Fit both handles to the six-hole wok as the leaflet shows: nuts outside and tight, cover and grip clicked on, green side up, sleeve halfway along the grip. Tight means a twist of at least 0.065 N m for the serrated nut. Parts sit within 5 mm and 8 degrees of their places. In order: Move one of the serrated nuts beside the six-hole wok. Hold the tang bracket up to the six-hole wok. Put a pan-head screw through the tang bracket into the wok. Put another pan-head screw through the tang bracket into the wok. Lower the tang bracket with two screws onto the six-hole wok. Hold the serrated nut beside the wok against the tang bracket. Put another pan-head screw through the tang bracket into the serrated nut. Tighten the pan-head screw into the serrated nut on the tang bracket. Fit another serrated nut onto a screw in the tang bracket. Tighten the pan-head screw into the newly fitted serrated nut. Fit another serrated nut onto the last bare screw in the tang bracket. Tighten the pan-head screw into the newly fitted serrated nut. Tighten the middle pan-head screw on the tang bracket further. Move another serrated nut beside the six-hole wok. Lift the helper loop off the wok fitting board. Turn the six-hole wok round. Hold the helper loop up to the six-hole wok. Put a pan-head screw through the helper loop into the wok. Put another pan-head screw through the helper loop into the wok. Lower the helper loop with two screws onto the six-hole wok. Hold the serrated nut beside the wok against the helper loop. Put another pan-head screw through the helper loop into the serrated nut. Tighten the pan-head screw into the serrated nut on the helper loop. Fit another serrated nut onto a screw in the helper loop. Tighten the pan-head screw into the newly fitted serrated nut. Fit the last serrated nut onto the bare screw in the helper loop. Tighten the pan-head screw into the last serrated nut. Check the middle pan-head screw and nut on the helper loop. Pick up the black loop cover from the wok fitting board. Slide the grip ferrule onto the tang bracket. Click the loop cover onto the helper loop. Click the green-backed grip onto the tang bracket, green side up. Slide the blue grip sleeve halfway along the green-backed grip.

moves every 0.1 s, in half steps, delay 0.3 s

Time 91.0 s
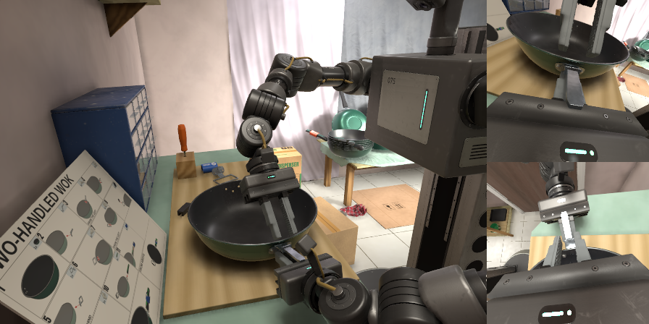C521 R516586377525574438407500462024e528520478 L515602380464524590593500537007e598549310

R491492595524516495500
R499506598531520495500
R499508598531520496500
R497508598532522498500
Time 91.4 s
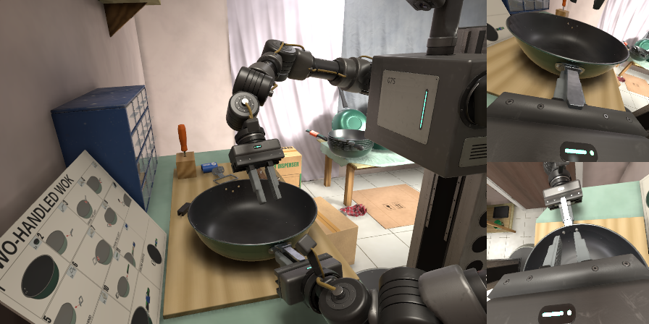C521 R510576393524576440407502465020e523510494 L515602380464524590593500537007e598549310

R498508600532522498500
R498508600530524499500
R498506600531524501500
R498506600529524502500
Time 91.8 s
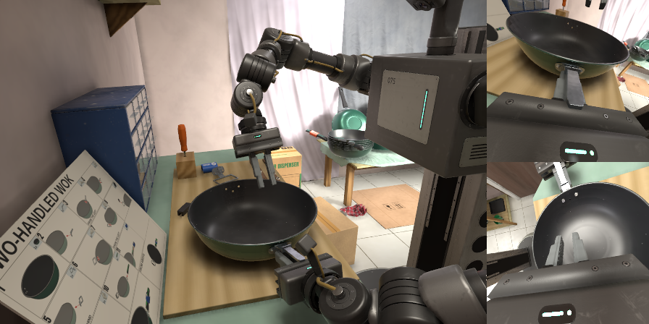C521 R510578413519587454403510480018e523502504 L515602380464524590593500537007e598549310

R498506600529524502500
R497506603529526504500
R496506601529526506500e513466527
R497510603529526506500e512470525
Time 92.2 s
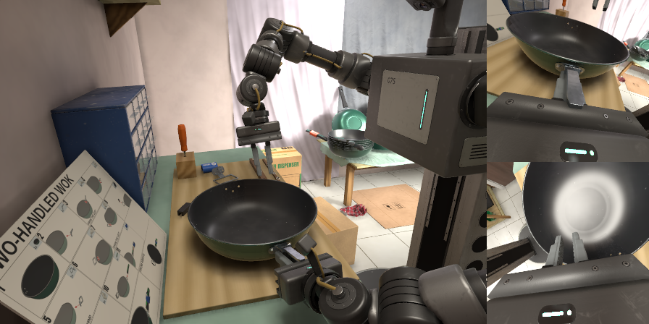C521 R510579433512595470401512499018e524495512 L515602380464524590593500537007e598549310

R497512603528526507500e511476528
R498520605523522507500e506488537
R499524602519518507500e502494543
R500530599
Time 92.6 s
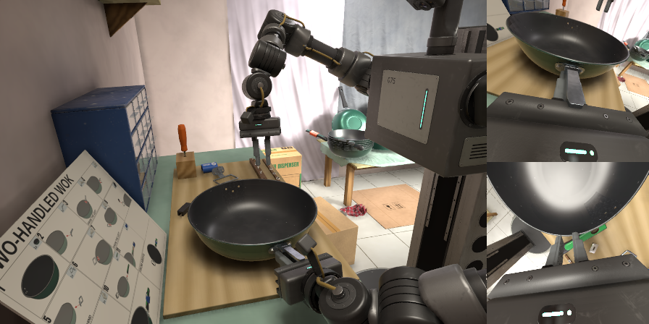C521 R510580454505599487402507519018e526489519 L515602380464524590593500537007e598548310

R498536596504504500500
R500544595
R501548597
R501550597e497546589
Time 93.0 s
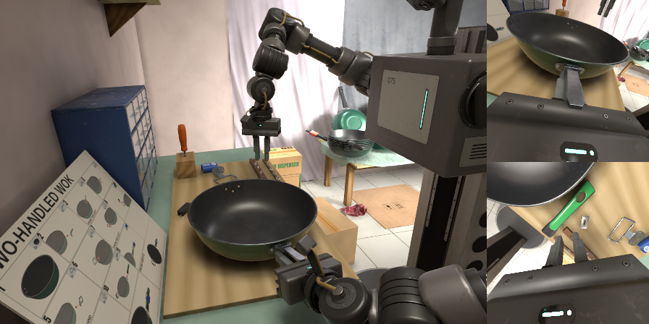C521 R510585474500600499405500532018e527488529 L515602380464524590593500537007e598548310

R501548597e501550588
R500540577
R499528555
R500514529
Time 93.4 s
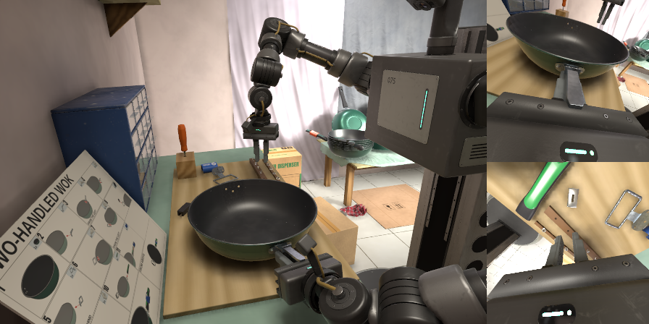C521 R510593491500600500405500532018e526495546 L515602380464524590593500537007e598549310

hold
R500500500
hold
hold
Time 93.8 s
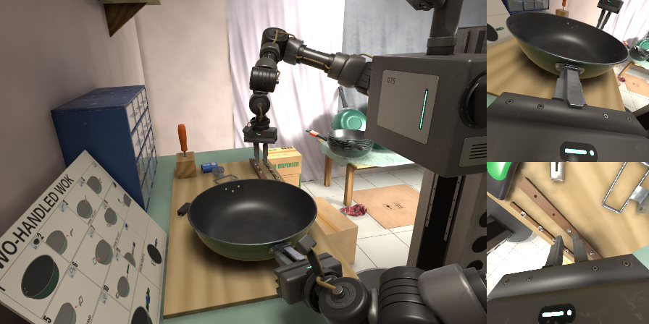C521 R510601506500600500405501532018e527500557 L515602380464524590593500537007e598549310

hold
R499522498e491524500
R497542497e484546499
R497542499e486546502
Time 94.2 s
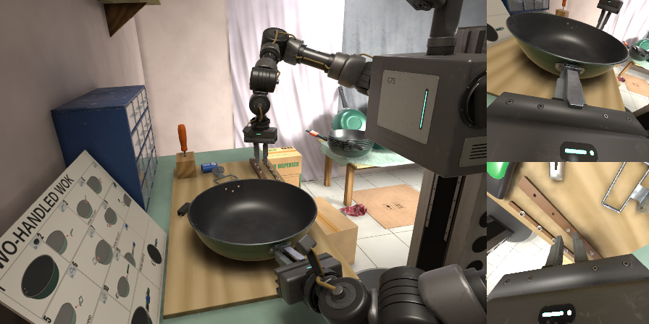C521 R510601506500600500405500532018e527500557 L515602380464524590593500537007e598549310

R498526501e492526497
R500514500
R500506500
hold
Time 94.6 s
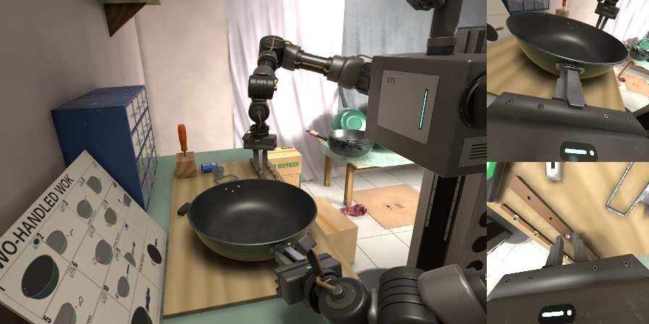C521 R510607506501600500405501532018e525507557 L515602380464524590593500537007e598549310

hold
hold
R502502499
hold
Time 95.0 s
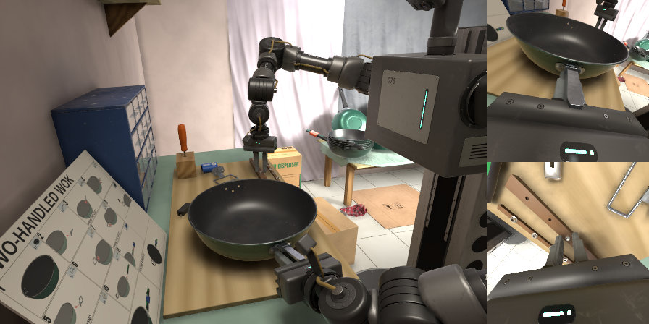C521 R510609506500600500405500532018e524508557 L515602380464524590593500537007e598549310

R500502500
hold
hold
hold
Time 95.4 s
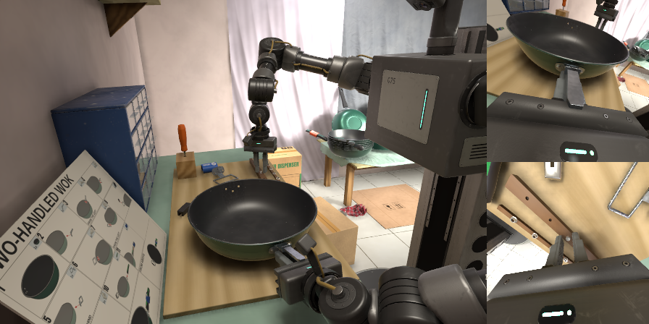C521 R510609506500600500405500532018e524509557 L515602380464524590593500537007e598549310

R500500500501500502482
hold
R500500500500500500500
hold
R501482497
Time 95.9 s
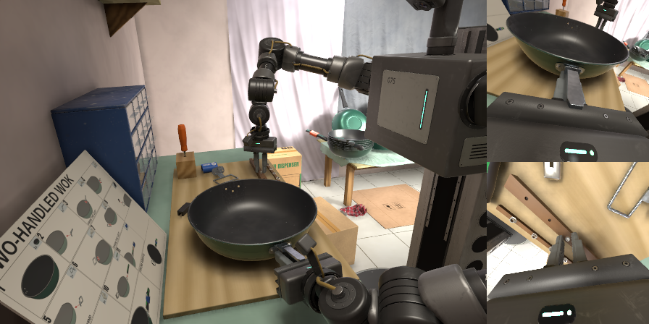C521 R510609506500600500405500532009e524509557 L515602380464524590593500537007e598549310

R501452493498500501500
R502424475494496501500
R501410451487494500500
R500414434483492497500
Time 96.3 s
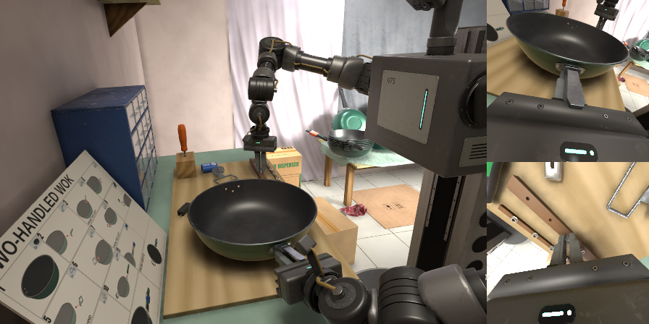C521 R510607505500600500405500532008e524508556 L515602380464524590593500537007e598549310

R499426428481490498500
R500442425479488497500e504480489
R500456419472484493500e500492491
R498468406467482491500
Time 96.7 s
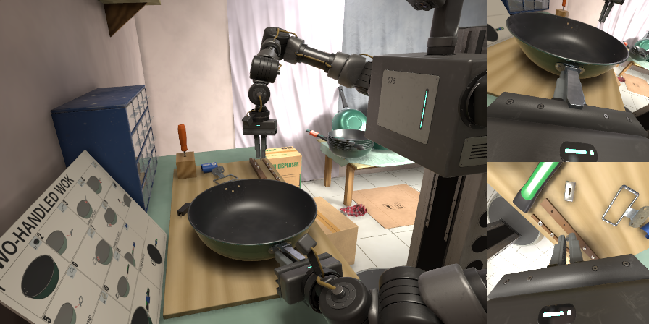C521 R510590495501600491404503528008e527499557 L515602380464524590593500537007e598549310

R498480395465480492500
R498490391464480493500
R498496395464480493500
R500498401464480493500
